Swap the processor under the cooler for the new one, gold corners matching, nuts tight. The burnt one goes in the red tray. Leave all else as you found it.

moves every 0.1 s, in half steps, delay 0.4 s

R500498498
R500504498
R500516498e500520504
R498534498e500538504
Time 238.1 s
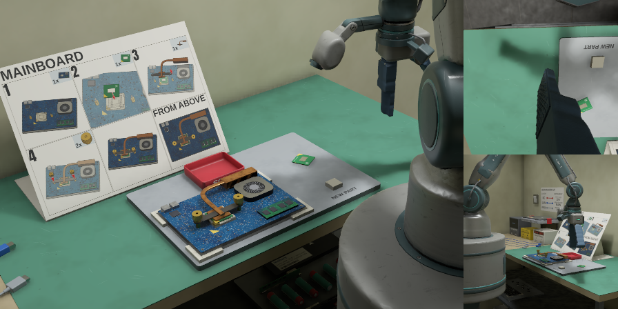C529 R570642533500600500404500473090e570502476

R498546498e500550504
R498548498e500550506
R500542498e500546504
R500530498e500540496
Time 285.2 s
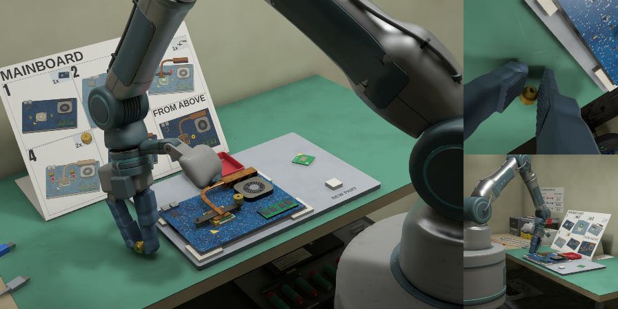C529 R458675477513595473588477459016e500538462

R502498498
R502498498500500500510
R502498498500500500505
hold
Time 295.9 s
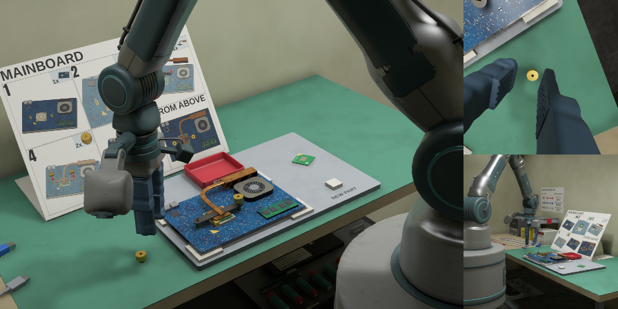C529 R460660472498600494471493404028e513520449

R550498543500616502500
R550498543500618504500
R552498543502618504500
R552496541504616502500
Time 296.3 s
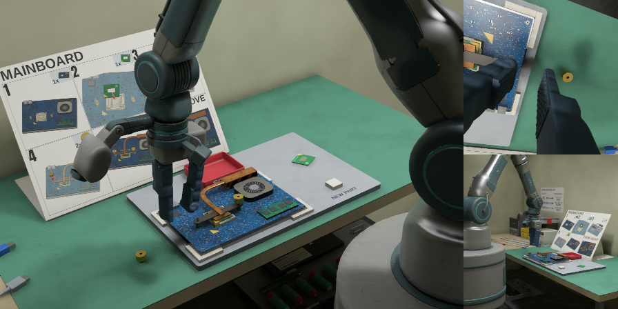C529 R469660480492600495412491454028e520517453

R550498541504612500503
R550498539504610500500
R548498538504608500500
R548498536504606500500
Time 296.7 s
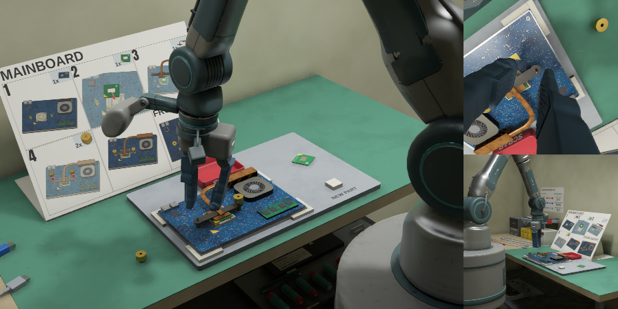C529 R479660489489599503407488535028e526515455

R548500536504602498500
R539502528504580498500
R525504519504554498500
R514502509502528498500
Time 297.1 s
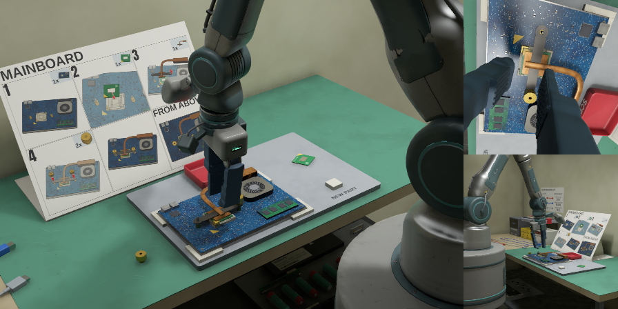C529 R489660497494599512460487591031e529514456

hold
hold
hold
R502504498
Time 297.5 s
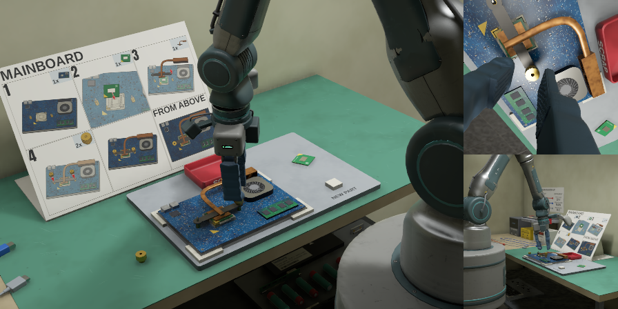C529 R496660503501599515513485598031e530514459

R504510500500498500497
R504518500
R502522500
R502524500
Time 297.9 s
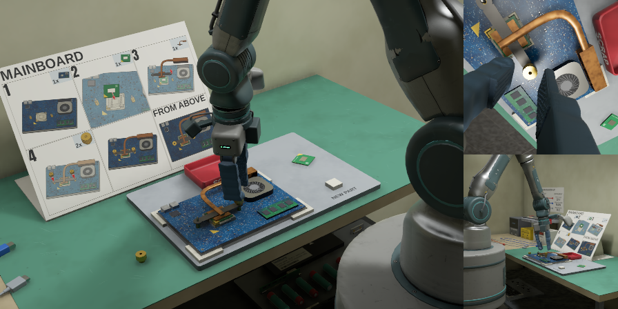C529 R497661503503599515521485597031e529515459

R502520500
R502512500
R504504498
hold
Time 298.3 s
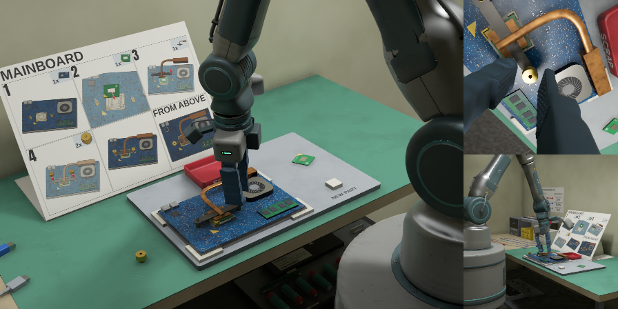C529 R497664504503599515520485597028e527517461

R502498498
hold
hold
R502498498502500500500
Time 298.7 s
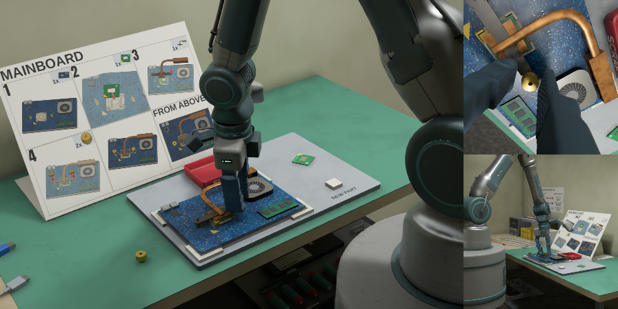C529 R497668504503599515520485597028e526519463

R502498496502500500473
hold
hold
hold
hold
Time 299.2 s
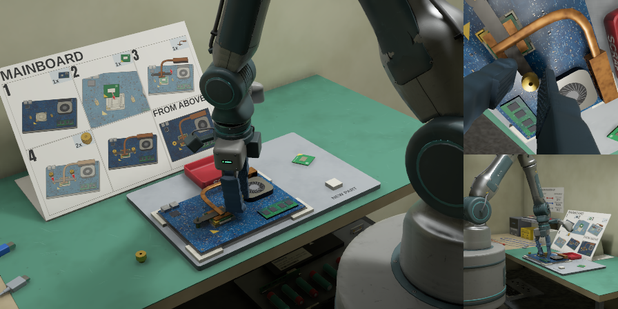C529 R497668504503599515520484597028e525519463

hold
R502496500500494500500
R498496500500460500500
R494496500500424500500
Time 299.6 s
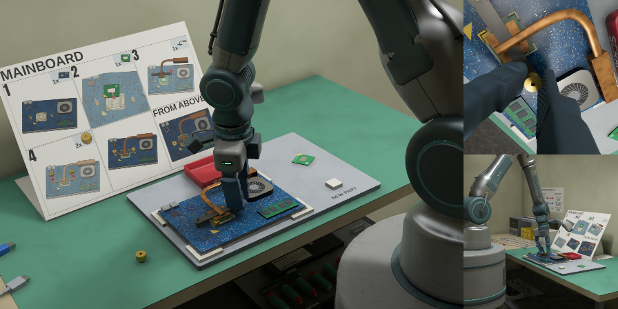C529 R497668503503599516520484597017e525519463

R494496500502410500500
R494496498502418500500
R494496498502426500500
R494496496500428500500
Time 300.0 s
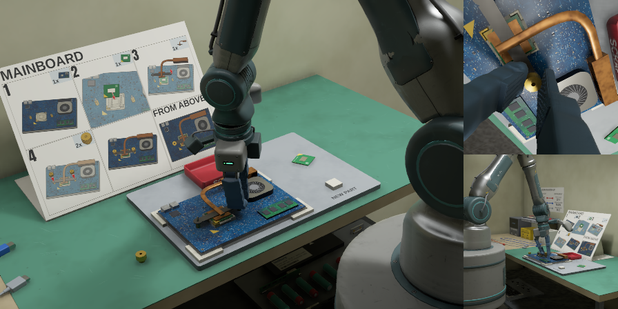C529 R497668503502599515510484598017e526519463

R496496496500428502500
R496496496500430502500
R496496494502430500500
R496496496502442500500
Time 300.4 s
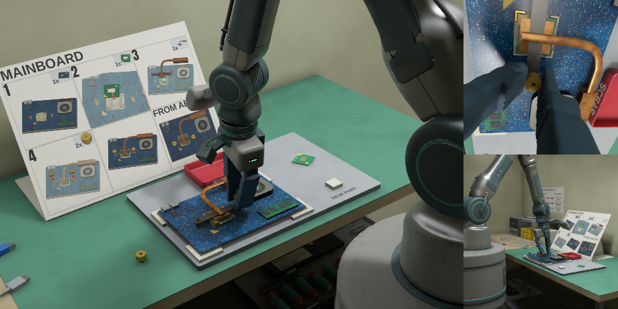C529 R496668503494599514459485590017e528518464

R498496498502468502500
hold
hold
hold
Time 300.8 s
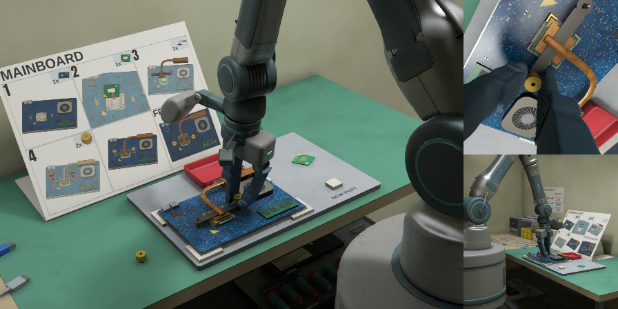C529 R495668502487599508417485554017e529518465

R500496500500500500510
R500496500500500500506
hold
hold
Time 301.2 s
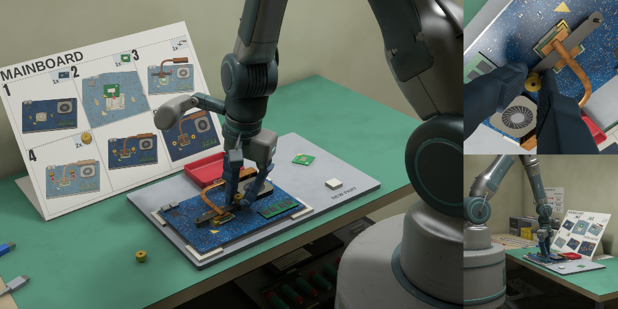C529 R494668502486599507410484542016e530518466

R500498490
R499496476
R493494474
R487494485
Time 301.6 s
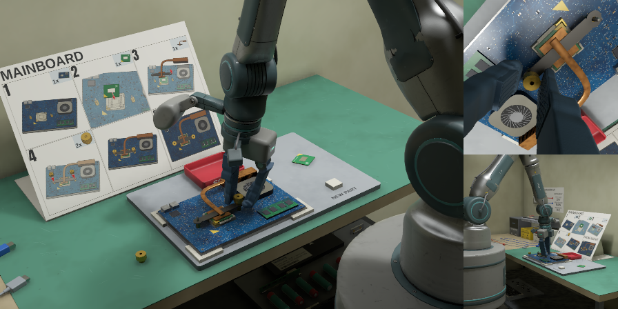C529 R494668502486599507410484541023e530518466

R490496505
R501498522
R512498533
R514498537
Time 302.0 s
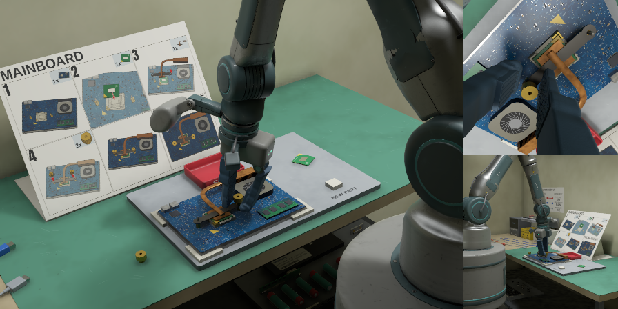C529 R493667498486599507410484541023e529517464

R517496529
R519496511
R516496493
R505498474
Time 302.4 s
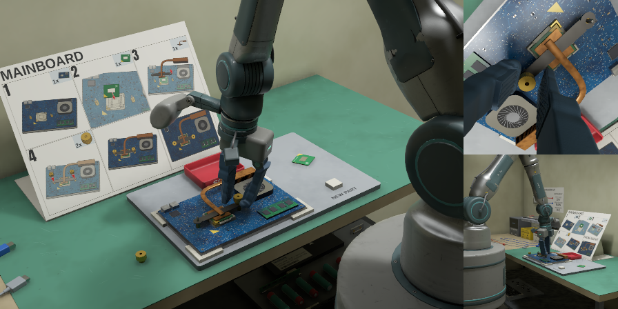C529 R493667503486599506410485542024e529518466

R494498464
R490498457
R490498467
R487498485
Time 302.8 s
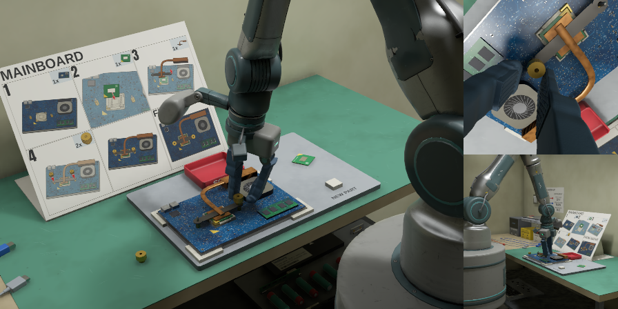C529 R496667505485599507410484542023e532518467

R488498505
R499498522
R510498531
R514498537
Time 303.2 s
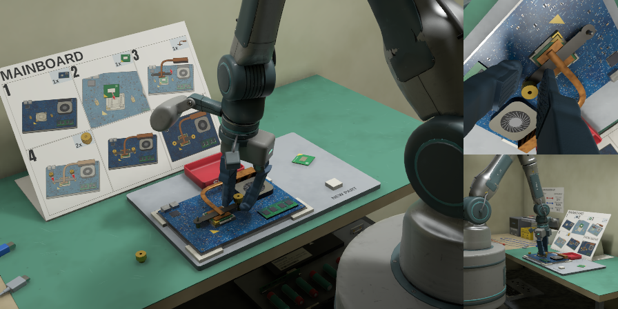C529 R493667499485599507410484541023e530517464

R517498529
R519498513
R516496493
R505496474
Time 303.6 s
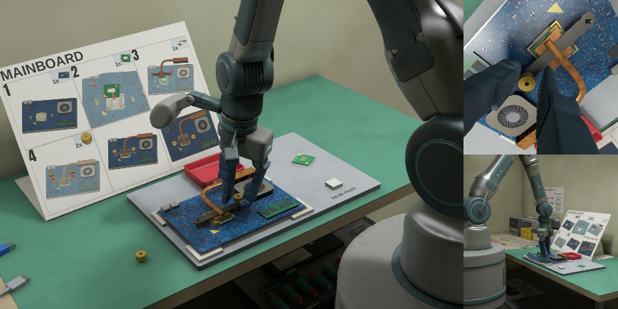C529 R493667503486599506410485542024e529518465

R494498464
R490498459
R490498467
R485498483
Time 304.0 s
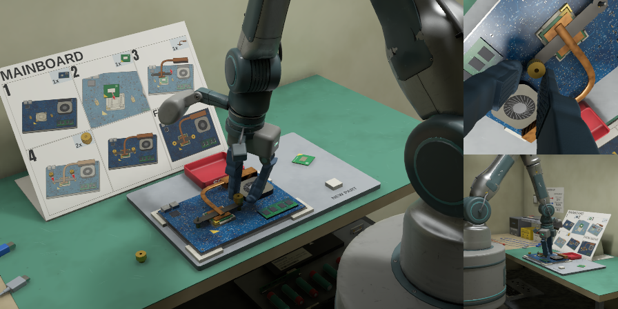C529 R496667505485599507410484542023e532518467

R488498503
R499498524
R512496533
R514496537
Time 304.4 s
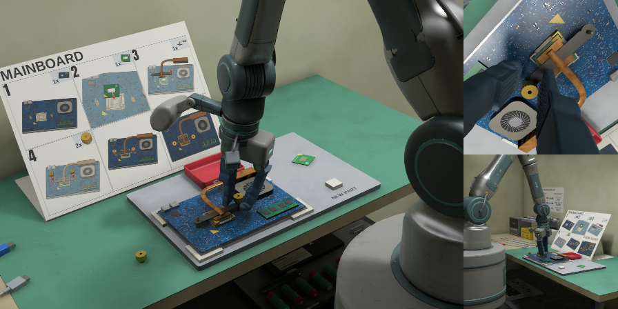C529 R493667498486599507410484542023e530517464

R517496529
R519498513
R516498493
R505498474
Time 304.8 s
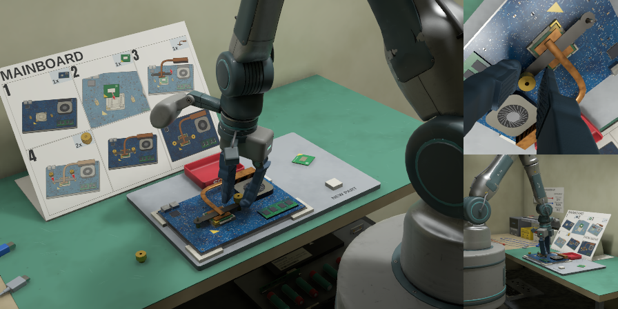C529 R493667503486599506410485542024e530518465

R492496464
R490498457
R488498467
R487498485
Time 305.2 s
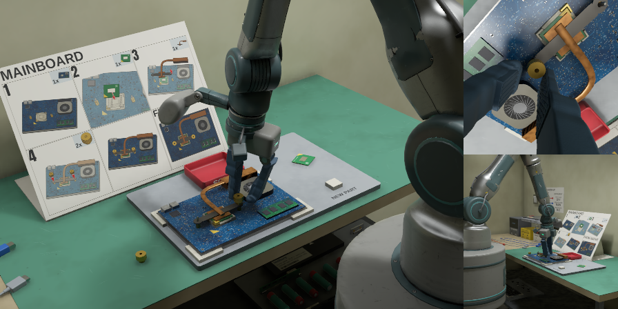C529 R496667505485599507410484542023e532518467

R488498505
R499498524
R510498533
R516496537
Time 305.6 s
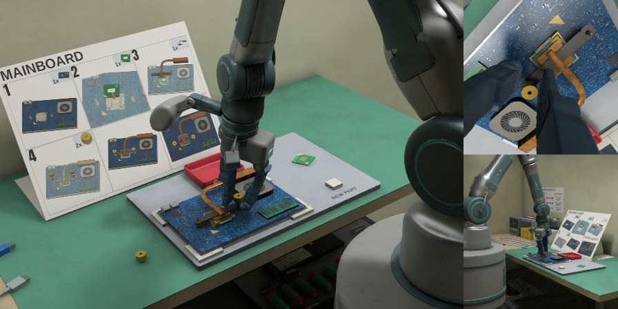C529 R493667498486599507410484542023e530517464

R517496529
R519496513
R516498493
R505498474
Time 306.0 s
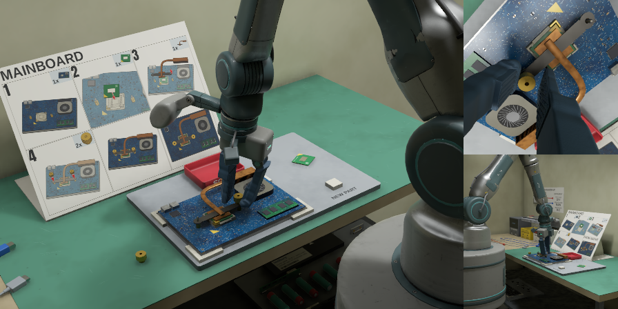C529 R493667502486599506410485542024e530518465

R492498464
R490498457
R488498467
R485498485
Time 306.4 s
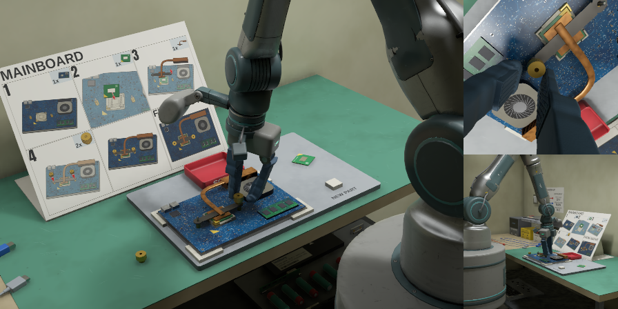C529 R496667505485599507411484542023e532518467

R488498505
R499498522
R512496533
R516496537
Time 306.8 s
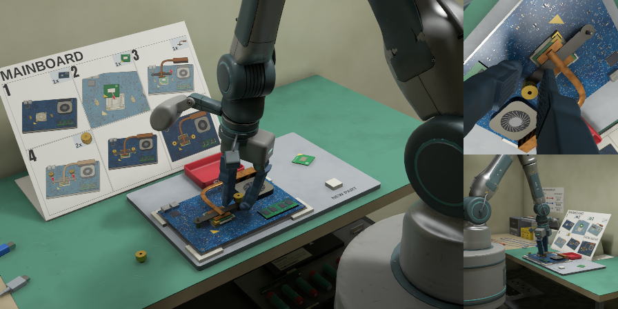C529 R493667498486599507410484542023e530517464

R516496531
R519498511
R518498499
R512498493
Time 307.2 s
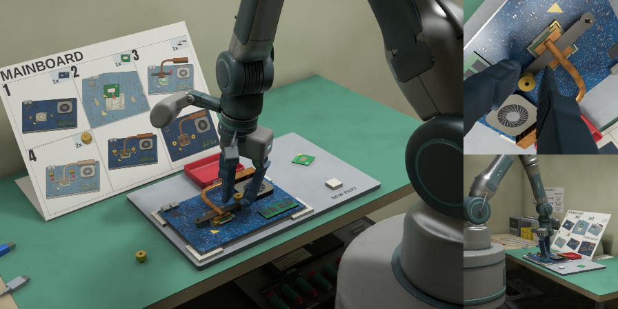C529 R493667503486599506410485542024e530518465

hold
hold
R499498482
R494498468
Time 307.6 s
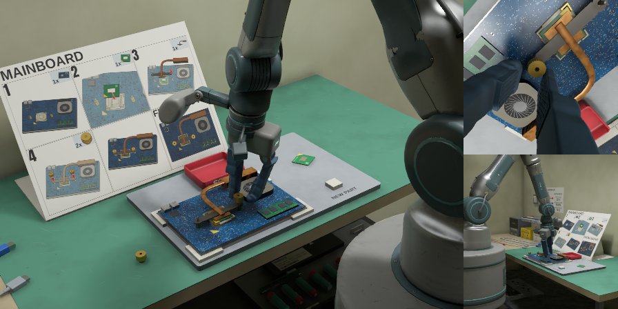C529 R496667505486599507410484541023e532518467

R490498459
R490498461
R487498477
R486498495
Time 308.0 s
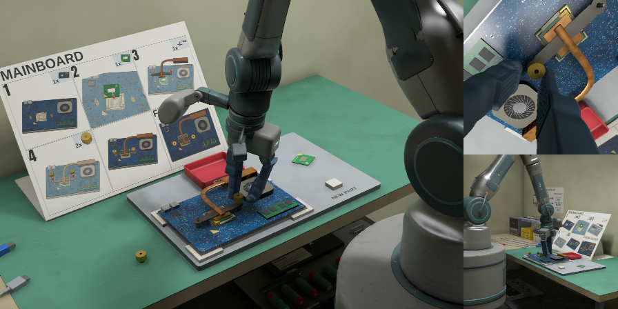C529 R496667505485599507411484542023e532518466

R493498516
R507498528
R514498537
R516498535
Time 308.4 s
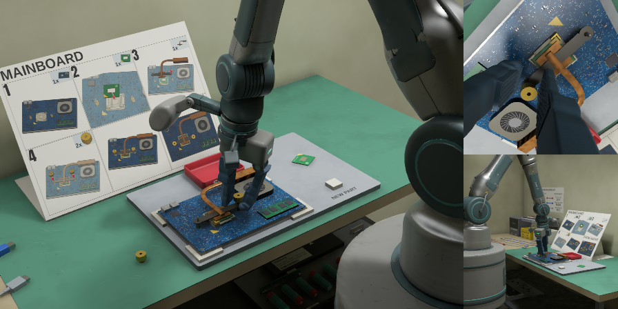C529 R492667498486599507410484541023e530517463

R517498519
R518500501
R509500480
R497498472
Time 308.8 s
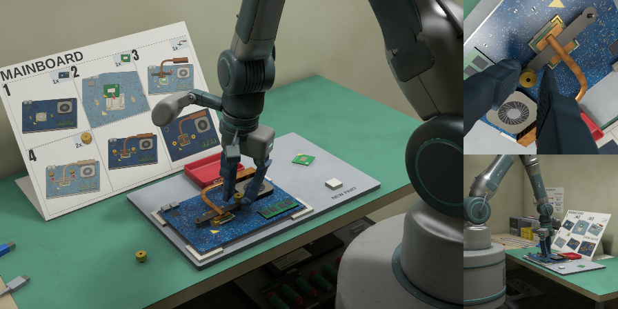C529 R494667504486599506410485542024e530518466

R493498476
R497498488500500500478
hold
hold
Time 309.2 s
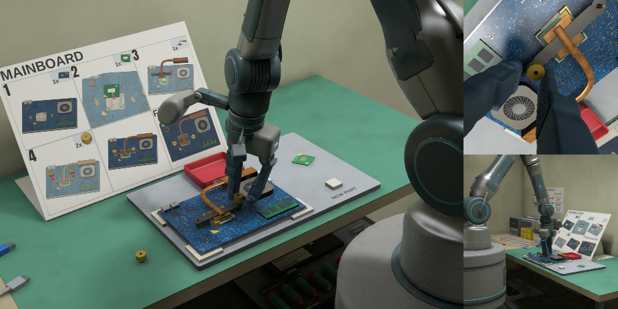C529 R495667504485599507410484542023e531518467

hold
R500498500500494500500
R498498496500466500500
R498498494500432500500
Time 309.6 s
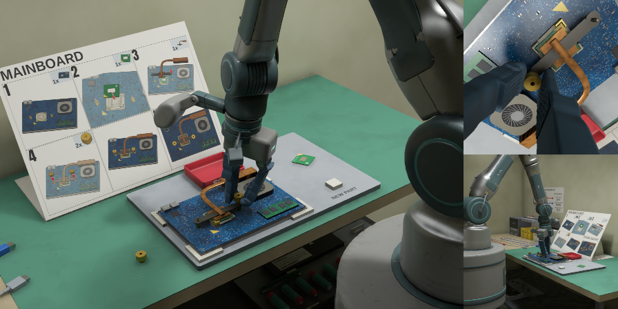C529 R494667502486599507411484542017e530517465

R498498490500410500500
R500498490500394500500
R503498488500382500500
R505498488500374500500
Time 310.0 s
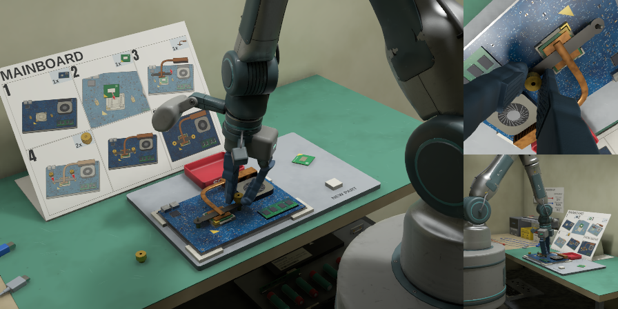C529 R494667501485599504405484527017e531518466

R507498488500374502500
R510498491500374500500
R510498493500374500500
R512498495500374500500
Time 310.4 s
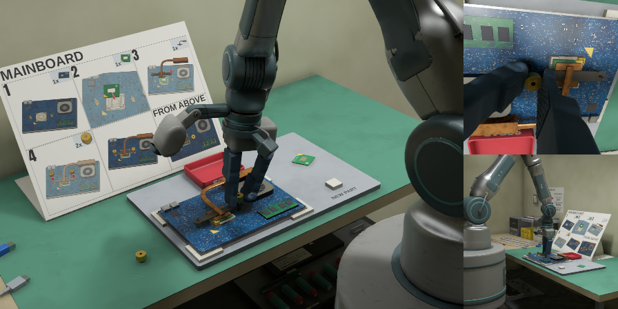C529 R495667499487599493413485453016e531519468

R512498497500374500500
R512498501500374500500
R512498503500374500500
R512498505500374500500
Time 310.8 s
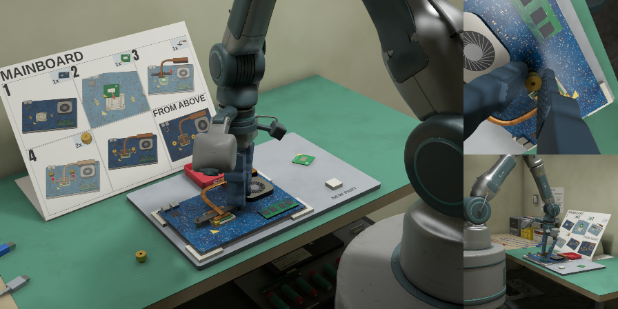C529 R496667498497599485482484403016e529521470

R510498506502374500500
R508498508502376498500
R505498510504376498500
R503498510502376500500
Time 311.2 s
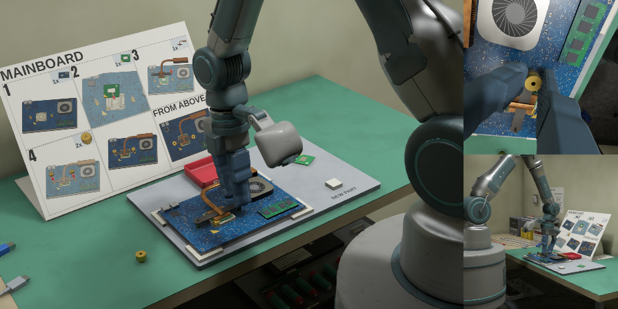C529 R498667499510599487565484426016e526522469

R502498510502376500500
R500498510502376500500
R496498508502390500500
R498494504502434500500
